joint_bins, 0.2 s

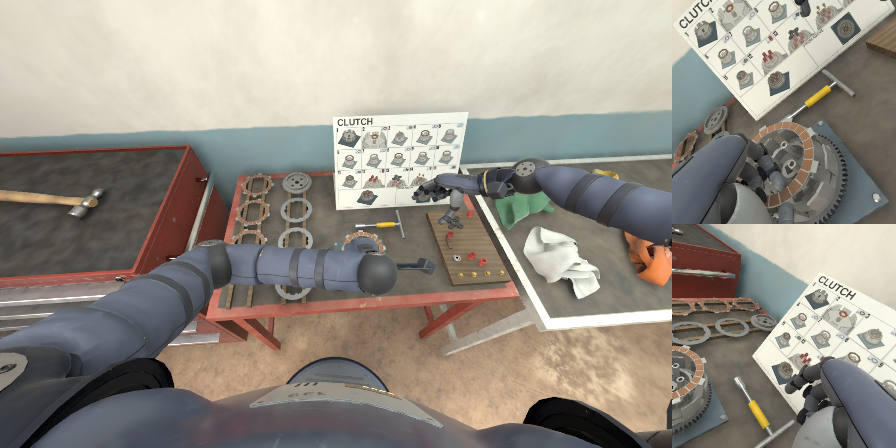R joints 81 58 -102 88 131 -35 -36, 555 -210 968, -14 34 -93, 72 68 14, 54, tips 15 0 124, 15 94 125, 6 44 74, -10 40 66, -21 39 60. L joints 47 9 -86 109 11 -105 95, 405 -49 892, 0 0 -100, -99 -15 0, 6, tips 18 -32 107, 18 -60 108, 6 -45 63, -10 -43 56, -22 -42 51. Torso joints 774. Base. Camera 123 6 1475, 58 5 -82, 8 -100 0

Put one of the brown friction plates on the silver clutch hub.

128 128 128 128 128 128 128 143 128 128 128 128 128 128 128 128 128 128 128 128 128 128 128 125 133 133 128 135 139 126 0 128 128 128 128 128 128 128 128 128 128 128 128 128 128 128 128 128 128 128
